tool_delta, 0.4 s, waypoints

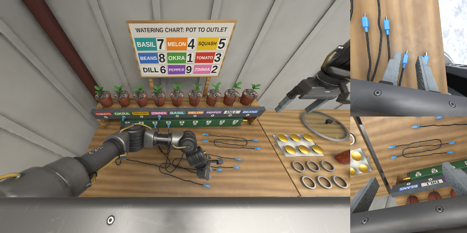R 465 340 304, 0 100 0, -100 0 0, 110. L 188 695 150, 46 87 -14, -29 0 -96, 27. Base. Head 0 52. Camera 781, 0 79 62, 100 0 0

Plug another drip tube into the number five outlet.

R500500500 L468500556499500501500 B500500500
